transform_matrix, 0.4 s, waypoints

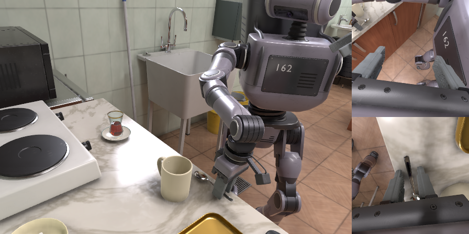R 601 -289 14, -9 -11 -99, 73 -68 1, 28. L 288 55 352, -8 -73 -67, -98 19 -9, 94. Camera 1134 -409 503, -88 -3 -46, -7 100 7
right matrix: 0.676 0.731 -0.092 0.601 0.722 -0.683 -0.112 -0.289 -0.144 0.009 -0.989 0.014; gripper: 0.028
left matrix: -0.192 -0.978 -0.084 0.288 -0.652 0.191 -0.734 0.055 0.733 -0.085 -0.674 0.352; gripper: 0.094

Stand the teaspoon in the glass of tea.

right matrix: 0.676 0.731 -0.092 0.601 0.722 -0.682 -0.112 -0.289 -0.145 0.010 -0.989 0.014; gripper: 0.000
left matrix: -0.192 -0.978 -0.084 0.288 -0.652 0.191 -0.734 0.055 0.733 -0.086 -0.674 0.352
